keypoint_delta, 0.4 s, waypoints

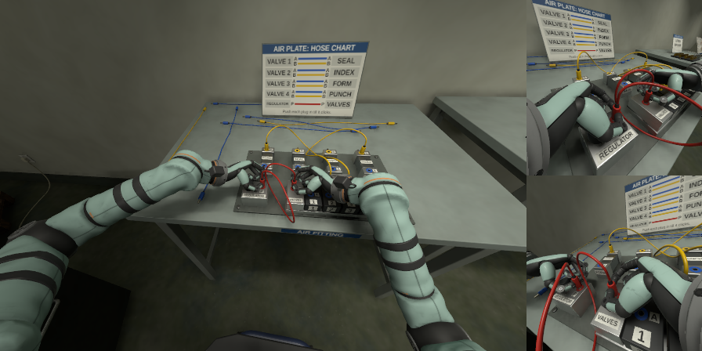R 64 362 309, -86 51 2, 3 1 100, 2, tips 16 28 90, 18 47 92, 5 38 52. L -9 365 316, 74 62 -28, -37 2 -93, 3, tips 17 -27 90, 16 -48 91, 5 -38 53. Base. Head 9 33. Camera 421, -2 72 69, 100 3 0

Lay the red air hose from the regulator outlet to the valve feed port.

R498493501504506496504506505t500497500i498503500m500500500 L500496500498500496501500505t498502500i499494500m500501507 B500500500
